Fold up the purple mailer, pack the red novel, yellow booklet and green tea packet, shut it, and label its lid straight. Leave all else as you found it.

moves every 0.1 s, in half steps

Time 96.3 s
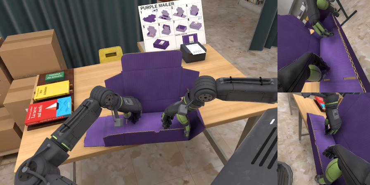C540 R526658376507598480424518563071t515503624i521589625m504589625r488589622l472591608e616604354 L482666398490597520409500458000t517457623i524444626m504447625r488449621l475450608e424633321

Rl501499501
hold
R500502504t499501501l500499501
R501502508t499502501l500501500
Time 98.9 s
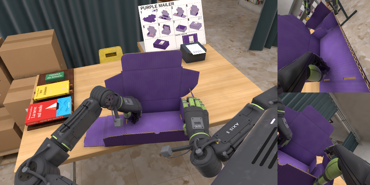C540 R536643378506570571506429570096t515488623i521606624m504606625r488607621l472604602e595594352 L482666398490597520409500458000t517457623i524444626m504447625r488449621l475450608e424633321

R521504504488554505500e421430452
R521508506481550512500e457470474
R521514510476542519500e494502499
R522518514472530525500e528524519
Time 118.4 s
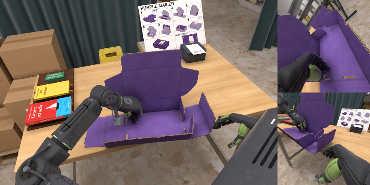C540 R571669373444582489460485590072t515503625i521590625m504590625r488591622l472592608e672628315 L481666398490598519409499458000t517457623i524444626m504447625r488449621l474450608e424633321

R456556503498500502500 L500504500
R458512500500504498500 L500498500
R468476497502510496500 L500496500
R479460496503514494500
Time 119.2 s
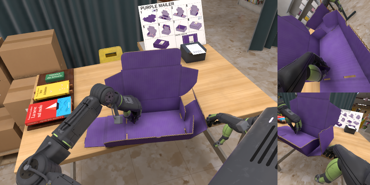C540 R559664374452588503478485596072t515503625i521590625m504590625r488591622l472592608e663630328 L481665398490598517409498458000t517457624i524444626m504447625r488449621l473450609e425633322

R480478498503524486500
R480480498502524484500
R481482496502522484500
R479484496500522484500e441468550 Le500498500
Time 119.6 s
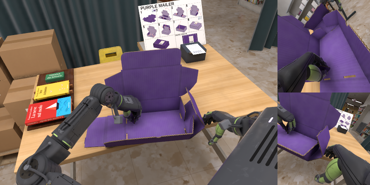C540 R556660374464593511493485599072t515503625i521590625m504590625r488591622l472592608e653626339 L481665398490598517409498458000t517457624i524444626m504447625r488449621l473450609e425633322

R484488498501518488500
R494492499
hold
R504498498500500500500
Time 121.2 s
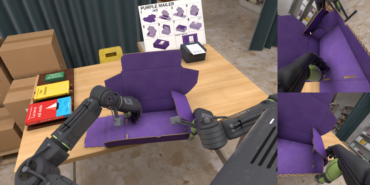C540 R542656377488594531536476590072t515503625i521590625m504590625r488591622l472592608e613611356 L481666398490598520409499458000t517457623i524444626m504447625r488449621l474450608e424633321

R487498528506492519500
R492498523507488527500t501500500r500496500l500497501
R495496515511486529500t501505500i501497500m500498500r500494500l500495501
R496494504519486528500t502509501i501495501l500495501
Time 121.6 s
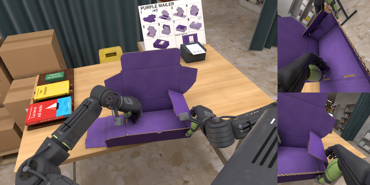C540 R541655381468588535534476591072t514503624i519589625m504589625r488586622l473588609e621615355 L482666398490598519410499457000t517457624i524444626m504447625r488449621l474450608e424633321

R496490498527484527500m500498500
R498488496529484527500t501506500i502496500m500498500r500498500l500498500
R496488496526482521500t501502500i502497500m500499500e535518488
R492490497522478514500t501500500i502498500e537508488
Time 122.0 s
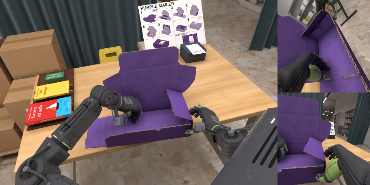C540 R540653381451574546529465589067t514506625i517589625m504587625r488584622l473585609e629620353 L481666398490598519410499457000t517457624i524444626m504447625r488450621l474450608e424633321

R490488499519474506500i503497500r500498500l500499500
R488490499517472504500t501500500
R486490499512472503500i504498500
R484490500506472499500t500501500
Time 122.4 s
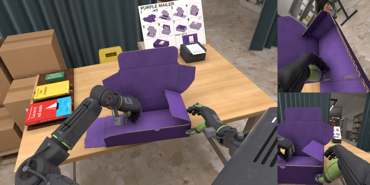C540 R539652381442569543516458589068t516504625i516588625m504587625r488582622l473584609e637621350 L481666398490598520410499457000t516458624i524444625m504448625r488450621l475451608e424633321

R482490500502474496500
R480490502502474496500t499501500
R480492500502476498500i506500501
hold
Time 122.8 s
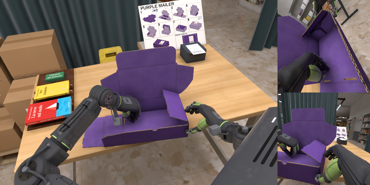C540 R538652381439570536505458591068t516504625i514586625m503587625r488582622l473584609e642620347 L480666399489597520410499456000t516458624i524445625m504449624r488451620l475451608e424633321

R482494498
hold
Rt500501500
hold
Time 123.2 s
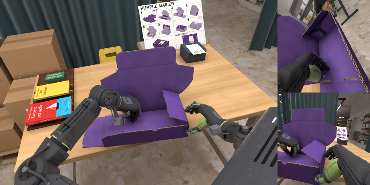C540 R538651381438570536505458591068t515503625i515585625m503587625r488582622l473584609e642620347 L480666399489597520410499456000t516458624i524445625m504449624r488451620l475451608e424633320

hold
R482498500499502488500e467474514
R480500502496516478500e443460528
R480502504493522475500e427460530
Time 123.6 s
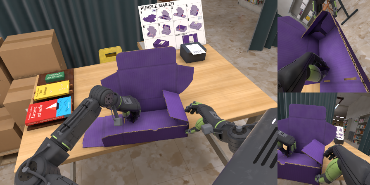C540 R538652382449576540511459591069t515503624i516585625m504587625r488582622l473584609e636615350 L480666399489597520410499456000t516458624i524444625m504448624r488451620l475450608e424633321

R483506506493522475500e424466526
R486506503493522473500
R486504501493520471500
R486502501495518468500
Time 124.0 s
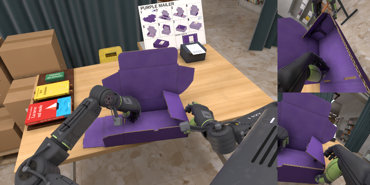C540 R538653383474586544520461590070t514502624i518587625m504587625r488582622l473584609e621609354 L480666399489597520410499457000t516458624i524444625m504448624r488451620l474450608e424633321

R488502501494516466500
R488504501494514464500e428472504
R488504501494514462500
R488506501494514462500e425474496
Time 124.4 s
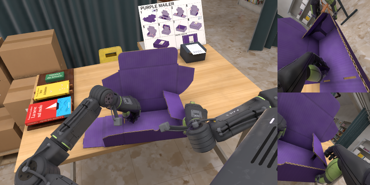C540 R537653382502590543521458588070t514502624i518588625m504587625r488582622l473584609e605603355 L480666399489597520410499457000t516458624i524444625m504448624r488451620l474450608e424633321

R488506501494512464500e427476492
R488506503496510462500e433500497
R488506503494510462500e438520501
R486506503494508462500e433504491
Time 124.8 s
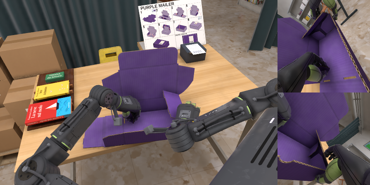C540 R537653382531587539519455587071t515502624i517589625m504587625r488582622l473584609e591602354 L480666399489597520410499457000t516458624i524444625m504448624r488451620l474450608e424633321

R486506503492504463500e438482482
R484504504491494471500e461490488
R484504504490484479500e486504497
R484504502489478487500e505514506
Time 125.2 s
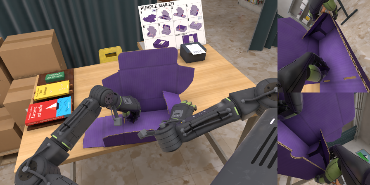C540 R536653383547581536509455589071t515502624i515590625m503587625r488582622l473584609e583601352 L480666399489597520410499457000t515458624i524444625m504448624r488451620l474450608e424633321

R482504502487474493500e515516508
R480506504485472495500e523522512
R478508504482474498500e523526512
R478512502478476498500e523520510
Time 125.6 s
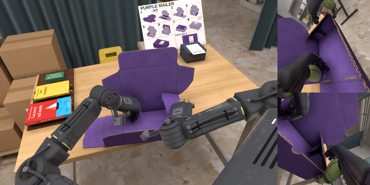C540 R536652383544583535498462593074t515502624i512592624m502589625r488582622l473584609e587604354 L480666399489597520410499456000t515458624i524444625m504448624r488451620l474450608e424633321

R478514504476474499500t500506500i508494501m502498500
R478518504474474499500
R476520503472476499500
R476524503478478500500
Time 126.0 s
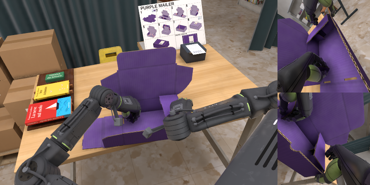C540 R535651384542586529490472596072t516504624i512592624m501589625r488582622l473584609e591605355 L480666398489597520410498456000t514459624i524444625m504449624r488451620l474450608e424633321

R478526502t499502500i509494501
hold
Ri509495501m503498500
Rt499502500
L510520495
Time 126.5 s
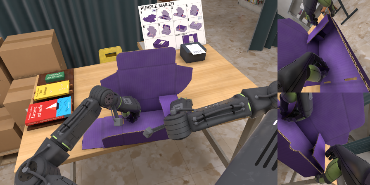C540 R535651384542586530490472595072t516503624i512592624m501589625r488582622l473584609e592605355 L480666398489597520410499456000t514459624i524444625m504449624r488451620l474450608e424633321

Rt499502500 L510512495
Ri509496502 L510506495
R480526498t500501500 L512498497
L514496497
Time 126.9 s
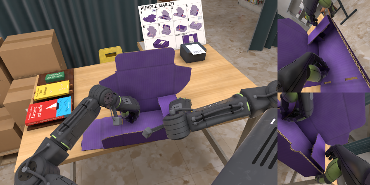C540 R534651384542586530489472595073t515503624i511594624m501590625r488582622l473584609e592605355 L479666398488598518410497456000t515460624i524444626m504450624r488451620l476451608e424633321

hold
Ri509496501m503500500r500509500l500508499 L516496498
R488524497486488499500
hold
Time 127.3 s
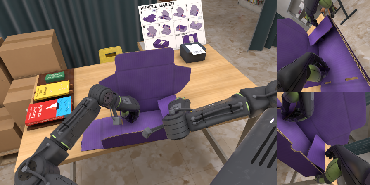C540 R534651384542586530489472595074t515504624i512594623m501591625r487590622l472592608e592605355 L479666398488598518410497456000t515460624i524444626m504450624r488451620l476451608e424633321

hold
hold
hold
hold
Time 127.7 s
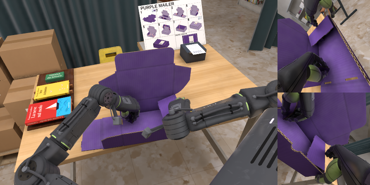C540 R534651384542586530488473595074t515504624i512594623m501591625r487591622l473592608e592605355 L479666398488598518410497456000t515460624i524444626m504450624r488451620l476451608e424633321

R492522497492494501500 L514496499
R493520495498500502500 L512496499
R498518496500504504500 Lt504468485l496499501
R502514496502506504500i509495502 L510496499
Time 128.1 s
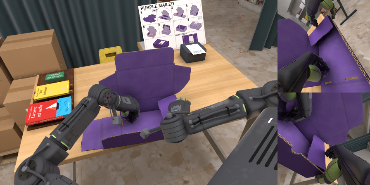C540 R533652384542585532495467594075t515503624i514595624m502592625r488591622l473592608e590605355 L479665398489598518410498457000t515460624i524444626m504450624r488451620l475450609e424633321

R504512496504508504500i508493502m502496501r500491500l500497501 L508498499
R504510496504508502500i507495502m501498501r500500499l500495501 L506498499
R504508498500504500500l500502499 Ll498501500
R502508498496500500500
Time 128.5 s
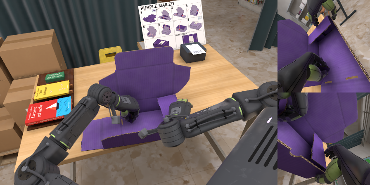C540 R534652384543584534501462592074t515504624i518596624m504590626r488590621l473587610e588606355 L479665398489598518410498457000t516459624i524444626m504450624r488451620l473450609e424632321

hold
Ll501500500
Rr500500501
Rl499503499 Lt502469485l499500500
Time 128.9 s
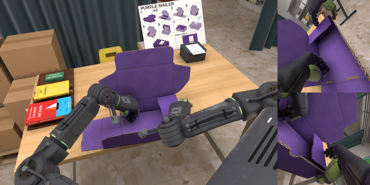C540 R534652384542584534502462592074t515504624i518596624m504590626r487591622l473589609e588606355 L479665398489598518410498457000t516459624i524443626m504450624r488451620l474450609e424632321

hold
hold
R500508502497486494500
R496508504499474488500
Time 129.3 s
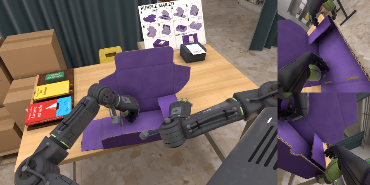C540 R534652384543582537496461592074t515503624i516595625m504590626r488591622l473590609e588606355 L479665398489598518410498457000t516459624i524444626m504450624r488451620l473451609e424632321

R494510503497472488500i504492501m500498500r500491500l500494500
R490510499495474492500e513514505
R486510499485476494500e517518506
R486512501477476492500
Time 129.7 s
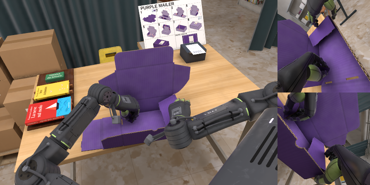C540 R534652385543581540481465592074t516501624i513592624m502588626r488582622l473584609e591606355 L479665399489598518410498457000t516459625i524444626m504450624r488451620l473451609e424633321

R484512500477470496500
R483514496476466501500e536494502 Lt501468484l500499500
R482520498464464500500e536498502
R480526498452466499500e530506503
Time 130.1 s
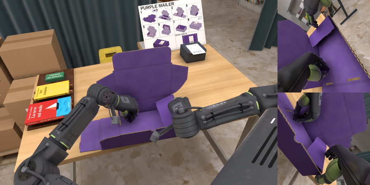C540 R533651386538586533467479592071t515503624i512591624m501587626r488582622l473584609e598604355 L478665398488598518410497456000t515460625i524444626m504451624r488451620l475451609e424632321

R478532498446468500500i509498502m503502500r500509500l500508499e525520505
R475538495450470501500 Lt504468484l498500500
R498504504504502500500i509500501 L498502504500500500500
hold
